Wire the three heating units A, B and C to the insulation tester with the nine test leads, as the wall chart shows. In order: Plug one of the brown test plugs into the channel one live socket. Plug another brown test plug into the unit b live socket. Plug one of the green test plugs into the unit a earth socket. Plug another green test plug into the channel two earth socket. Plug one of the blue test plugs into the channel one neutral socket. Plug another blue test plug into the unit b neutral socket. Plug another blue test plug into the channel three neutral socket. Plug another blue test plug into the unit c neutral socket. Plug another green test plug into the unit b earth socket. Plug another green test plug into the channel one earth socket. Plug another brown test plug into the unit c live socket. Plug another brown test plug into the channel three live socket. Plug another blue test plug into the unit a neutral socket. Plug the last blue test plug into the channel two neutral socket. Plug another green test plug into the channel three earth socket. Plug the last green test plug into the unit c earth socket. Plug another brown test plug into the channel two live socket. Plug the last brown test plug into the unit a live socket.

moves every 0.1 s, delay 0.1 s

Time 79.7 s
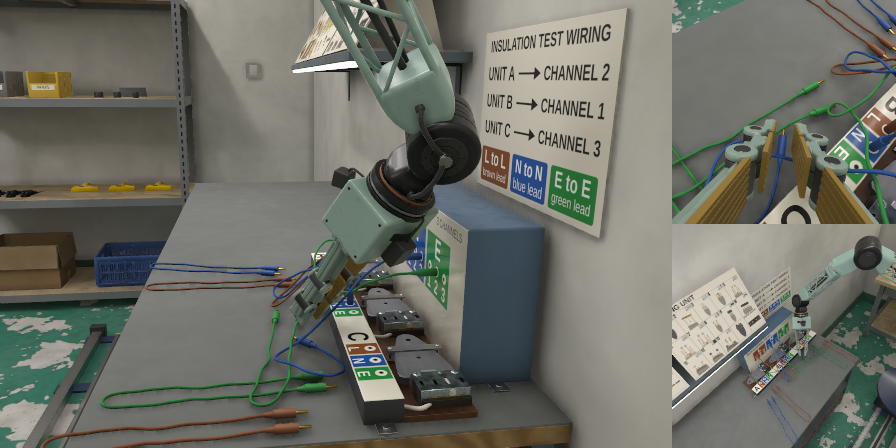C514 R489580456453579541566501575021e462428375

hold
R500508501
R499516502
R500522502
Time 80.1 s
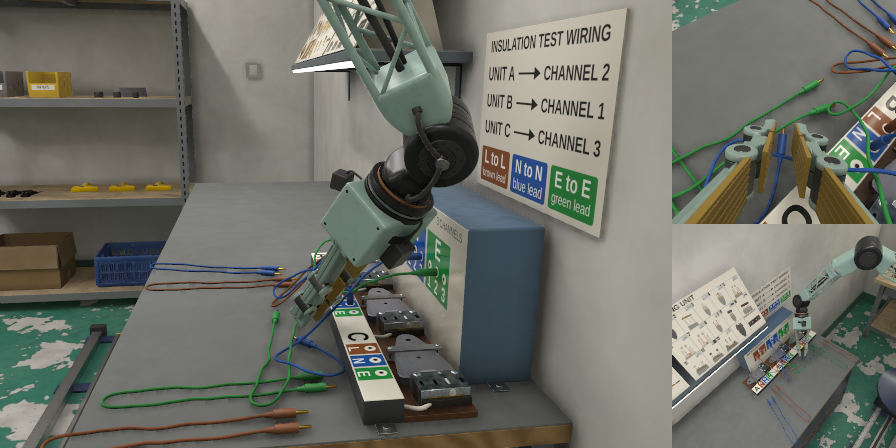C514 R489582456454579541567500575021e462428375

R501520500
R502517498
R503512497
R502506498
